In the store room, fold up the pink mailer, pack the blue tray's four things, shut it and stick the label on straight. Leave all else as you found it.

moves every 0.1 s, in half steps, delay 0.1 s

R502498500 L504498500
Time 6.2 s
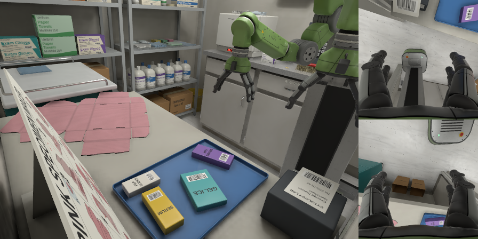C528 R558577456500600500581500441126t518426647i518574647m482574647r482426647e628537480 L591554369500600500419500559126t518574647i518426647m482426647r482574647e660506400

hold
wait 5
B500499500
B502495499
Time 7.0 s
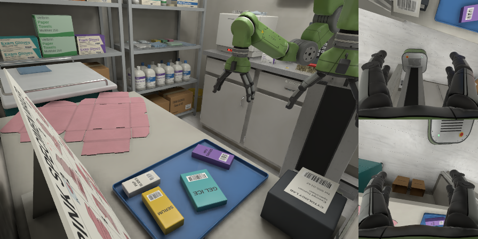C528 R558577456500600500581500441126t518426647i518574647m482574647r482426647e628536480 L591554368500600500419500559126t518574647i518426647m482426647r482574647e660506400

L502500502 B504489497
R500500502 B506482495
B508476493
B511469492
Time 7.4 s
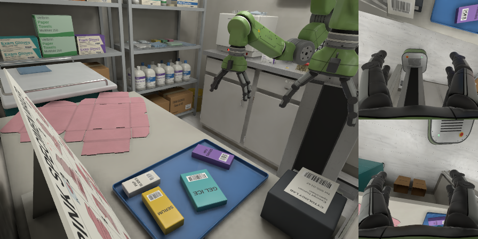C528 R554576458500600500580500440126t518426647i518574647m482574647r482426647e624537481 L585554371500600500420500560126t518574647i518426647m482426647r482574647e655506401

Re498516500 B513463490
B514458489
B516454487
B518449486
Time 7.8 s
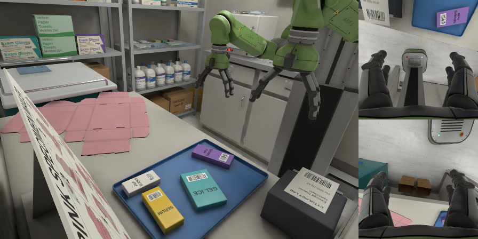C528 R537577467500600500578500438126t518426647i518574647m482574647r482426647e610538487 L566554379500600500422500562126t518574647i518426647m482426647r482574647e639506406

B519445485
B519442485
B520439484
B521437483
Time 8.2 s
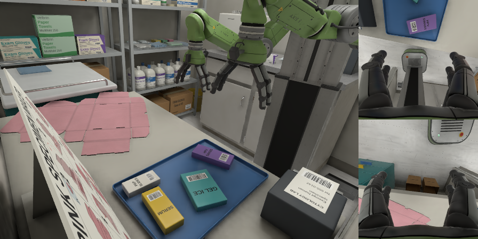C528 R514577481500600500576500435126t518426647i518574647m482574647r482426647e588537497 L540554391500600500425500566126t518574647i518426647m482426647r482574647e614506415

B522435482
B522435482
B522435483
B522435483
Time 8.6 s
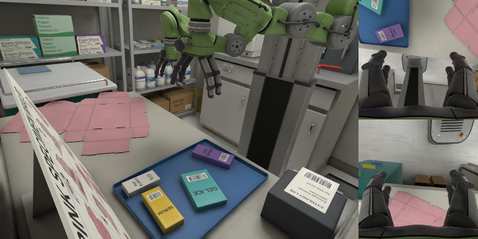C528 R488577498500600500572500431126t518426647i518574647m482574647r482426647e564537510 L509554407500600500428500569126t518574647i518426647m482426647r482574647e586506427

B521436483
B521438483
Re496516500 B520442484
B519445485
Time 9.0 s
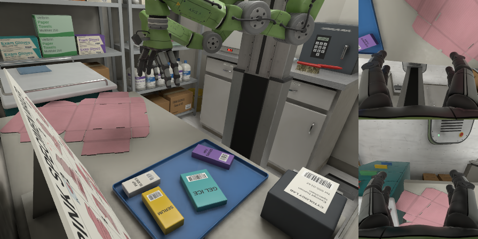C528 R464577516500600500569500427126t518426647i518574647m482574647r482426647e540537525 L480554424500600500431500573126t518574647i518426647m482426647r482574647e558506441

L506498497 B517448486
B516453487
B514458489
B513463490
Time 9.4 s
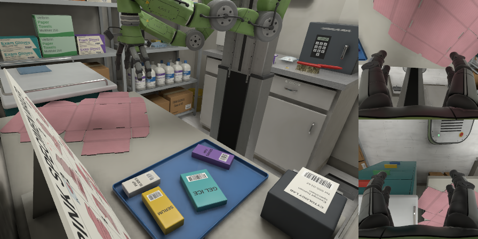C528 R445577531500600500566500425126t518426647i518574647m482574647r482426647e521537537 L458554439500600500434500575126t518574647i518426647m482426647r482574647e535506453

B511468492
B509475493
B506481495
B504488497
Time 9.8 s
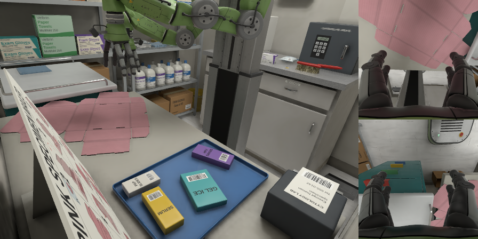C528 R434577540500600500564500423126t518426647i518574647m482574647r482426647e509537546 L445554448500600500436500577126t518574647i518426647m482426647r482574647e521506460

B502494499
hold
hold
hold
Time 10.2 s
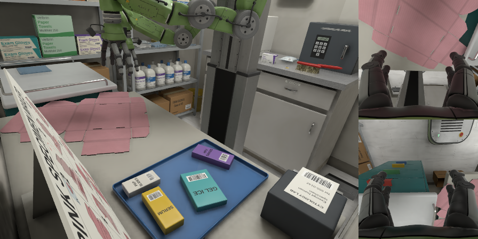C528 R433577542500600500564500423126t518426647i518574647m482574647r482426647e506537548 L443554449500600500436500577126t518574647i518426647m482426647r482574647e518506462

hold
hold
R502490480500472500500t500504500i500496500m500496500r500504500 L495504486496502504500t500495500i500505500m500505500r500495500
R504482457500444500500t500510500i500490500m500490500r500510500 L489508469493504509500t500490500i500510500m500510500r500490500
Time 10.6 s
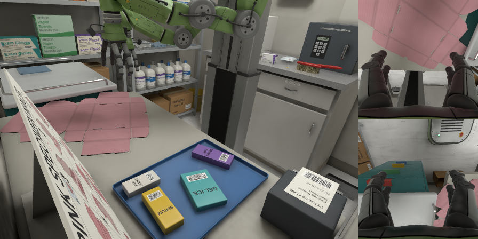C528 R433577541500600500565500424126t518426647i518574647m482574647r482426647e506537548 L443554449500600500436500577126t518574647i518426647m482426647r482574647e518506462

R506476443500430500500t500512500i500489500m500489500r500512500 L486510459491504511500t500488500i500512500m500512500r500488500
R506474441500428500500t500510500i500489500m500489500r500511500 L486508459491504513500t500490500i500511500m500511500r500489500
R504474441498426500500t500507500i500489500m500489500r500511500e487484495 L484510459491506513500t500493500i500511500m500511500r500489500
R504476443498426500500t500505500i500489500m500489500r500511500e485488493 L484510459491506513500t500495500i500511500m500511500r500489500
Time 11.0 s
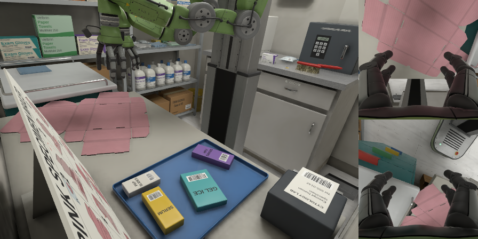C528 R433572530500600501593500464105t518440647i518560647m482560647r482440647e505533547 L439556441493600494439500579104t518560647i518440647m482440647r482560647e518509461

R504476443498424500500t500505500i500489500m500489500r500511500e483488492 L482508460489506513500t500495500i500511500m500511500r500489500
R504474443500424500500t500506500i500489500m500489500r500511500e481486490 L482510462489504513500t500494500i500511500m500511500r500489500
R504474441500424500500t500507500i500489500m500489500r500511500e479484488 L482512460489504515500t500493500i500511500m500511500r500489500
R504474441498424502500t500508500i500489500m500489500r500511500e478484486 L484512457491504515500t500492500i500511500m500511500r500489500
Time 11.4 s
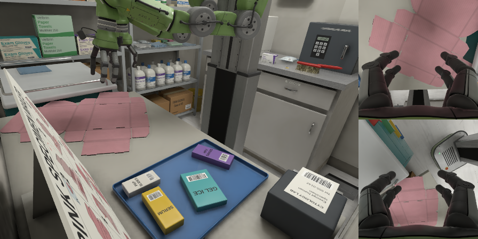C528 R434567518500600501598500518085t518447647i518547647m482547647r482453647e502530546 L435558432484598488442501581084t518553647i518453647m482453647r482547647e518512459

R506480441500426504500t500509500i500489500m500489500r500511500 L486510457491506513500t500491500i500512500m500512500r500488500
R506488441503426506500t500509500i500495500m500495500r500505500 L484510459491506513500t500491500i500505500m500505500r500495500
R506494439505428512500t500509500i500495500m500495500r500505500 L484510459489506513500t500491500i500505500m500505500r500495500
R506500441506430516500t500509500i500496500m500496500r500503500 L484510461489504513500t500491500i500503500m500503500r500497500
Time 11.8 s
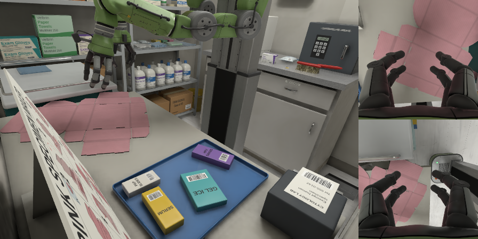C528 R434564506497600502576501565063t518457647i518537647m482537647r482464647e498527543 L430561423475595483445501583063t518542647i518464647m482464647r482536647e519515457

R506504443506432518500t500502499i500494499m500494499r500506499 L484510463491504513500t500498499i500506499m500506499r500494499
R506506445504432518500t500511498i500481496m500481496r500519496 L484510461491504513500t500490498i500519496m500519496r500481496
R507506447504434518500t500504500i500499500m500499500r500501500 L484508463491506513500t500496500i500501500m500501500r500499500
R507506447506438518500t500510499i500491498m500491498r500509498 L486510465491504511500t500490499i500508498m500508498r500492498
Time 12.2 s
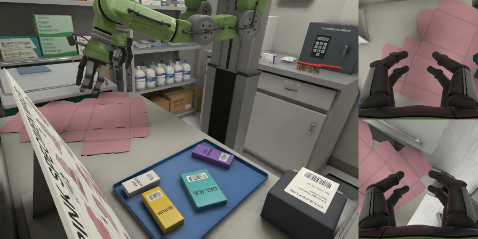C528 R435565494484599502535504594043t518467646i518525645m482525645r482475645e499529541 L426563415467592478447502585043t518533646i518475645m482475645r482525645e519518455

R505504449506440516500t500499501i500509502m500509502r500491502 L486508465491504511500t500501501i500491502m500491502r500509502
R505504453506442516500i500507501m500507501 L487508467493504511500
R504504455503446514500r500492501 L489508471493504511500
R504506459503448514500t500498500 L489506473493504511500
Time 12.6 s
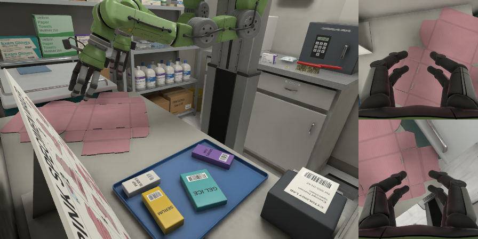C528 R435566484473596497493501600047t518468647i518531647m482531647r482469647e500531540 L423565408459588474450502587047t518532647i518469647m482469647r482531647e520520453

R504504463503452512500 L489506475493504509500
R505502467503458512500e502514498 L492504477493502507500e497500494
R504502479501474508500 L497504486496502504500e502500496
Le502502498
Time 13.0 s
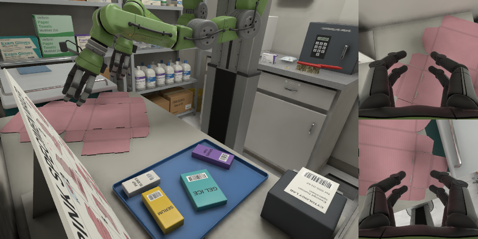C528 R435567476467594490462496592050t518467647i518533647m482533647r482467647e500533540 L420567403455584471452504587049t518533647i518468647m482468647r482532647e520522451

hold
hold
R502498502
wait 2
R504498502 L504498502
hold
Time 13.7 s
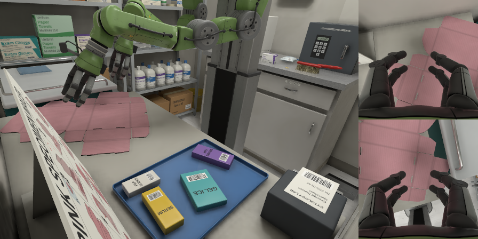C528 R435568476467594489460497592050t518467647i518533647m482533647r482467647e500534540 L420567403454584471452504588049t518533647i518468647m482468647r482532647e520522451

hold
hold
hold
R505526514498508500500t500506500i500494500m500494500r500505500 L500522478496500504500t500494500i500506500m500506500r500494500
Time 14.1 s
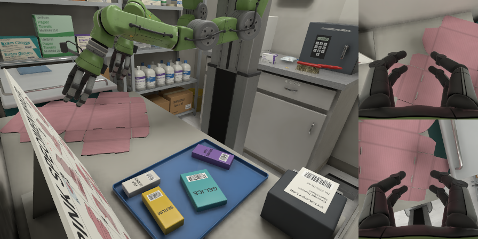C528 R436567476467594489460497592050t518467647i518533647m482533647r482467647e501534540 L421567403454584471452504588049t518533647i518468647m482468647r482532647e520522451

R511554529496514500500t500511500i500489500m500489500r500511500 L500548458495500509500t500489500i500512500m500512500r500488500
R514570537496518502500t500512500i500488500m500488500r500512500 L500566444495502511500t500496499i500506499m500506499r500494499
R514570537496520502500t500506499i500490498m500490498r500510498 L498568442493502511500t500488497i500518495m500518495r500482495
R513570533496520502500t500501500i500498500m500498500r500501500 L500568444491502511500t500496500i500503500m500503500r500497500
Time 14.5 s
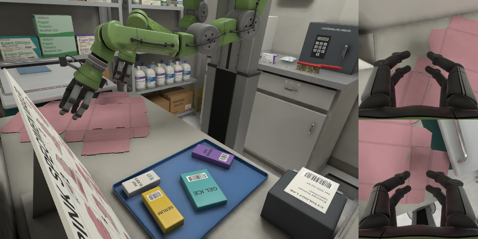C528 R437578481465593491470498595029t518478647i518523647m482523647r482477647e504538545 L420576394450581469452504588033t518525646i518476646m482476646r482524646e521525448

R513566529496516502500t500503499i500496499m500496499r500503499 L501566450493500511500t500493499i500509498m500509498r500491498
R508548519498510502500t500512496i500485495m500485495r500515495 L502552464495500509500t500486496i500519493m500519493r500481493
R505532512t500501500i500500501m500500501r500501500 L502538478t500501501i500497501m500497501r500503501
R503524506t500503500i500495499m500495499r500505499 L501532488
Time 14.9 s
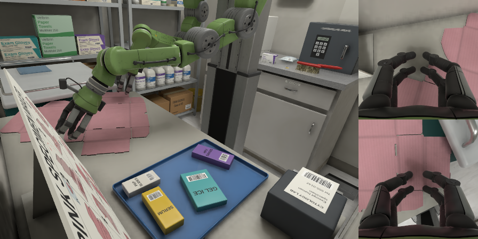C528 R439590486464593492479500598012t518485644i518513644m482513644r482486644e509542551 L419588385445576466452505588004t518512643i518492642m482492642r482508642e520528444

R502524504t500494503i500508503m500508503r500493504 L503530492498500502500
R502520502r500495502 L506526495
R502518502 L506522501
R502514502 L510514503
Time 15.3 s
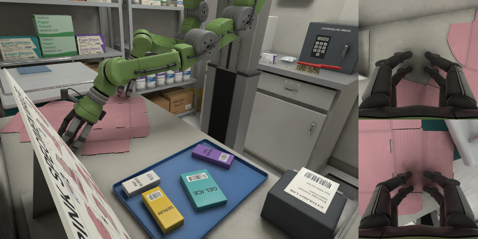C528 R439595487464593493479500598023t518480647i518519646m482519646r482481647e509543552 L419594383445576465452505588024t518520647i518480646m482480646r482520646e519529443

R502516502 L521510506
R502516502500496500500 L542510502502498498500r500501501
R502516500500488500500r500498501 L562510498505496493500
R502516500500484500500m500502501 L574510495507494491500
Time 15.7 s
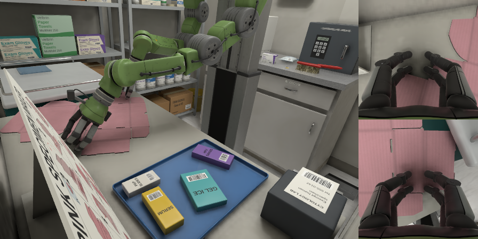C528 R439595486463593491477500597024t518480647i518520647m482520646r482481646e509543551 L425595383445576465452505587025t518520647i518480646m482480646r482520646e523533444

R502516502500482500500r500497502 L580510498507494489500r500501501
R502514502500482500500m500502502 L580512500507492489500
R502514502502480500500r500496502 L577512502509492489500
R502514502502480500500 L575512502509492489500
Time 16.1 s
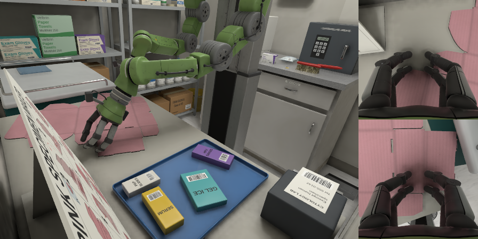C528 R439595486465593486465500594024t518480647i518520647m482520645r482481646e510543552 L440595383450580466448504585025t518520647i518480646m482479646r482521647e533539447

R502516502500480500500m500503503 L573512507509492489500
R502516502500482500500r500495503 L573512509509490489500
R502516502500482500500m500504503 L571512511509492489500
R502516502500482500500m500505503 L567512511509492489500
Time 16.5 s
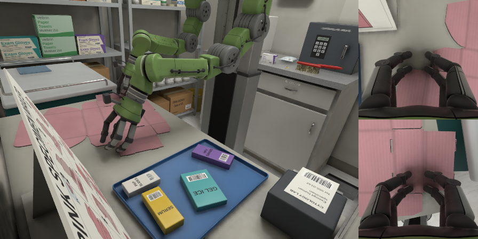C528 R439595485467593482453500588024t518480647i518520647m482518646r482481646e511543553 L454595384457584468443502582025t518520647i518480646m482479646r482521647e541541450

R502516502500482500500m500506502 L563512512509492489500m500501501
R502516502502484500500r500495502 L558512512509494491500
R502516502502486500500m500507502 L552512513507494491500
R502516502500488500500m500507502 L546512515505494491500
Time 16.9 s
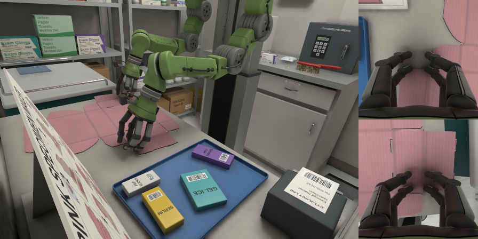C528 R439595485469593478443500582024t518480647i518520647m482518646r482481646e512543553 L466595386462588471439500580025t518520647i518480646m482481647r482521647e548543453

R502516504500490500500m500507502r500494502 L540512514505496493500
R502516504500492500500m500507502 L531512511505498493500m500498500
R502516502502494500500m500508503r500493502 L523512510506498495500
L515512507
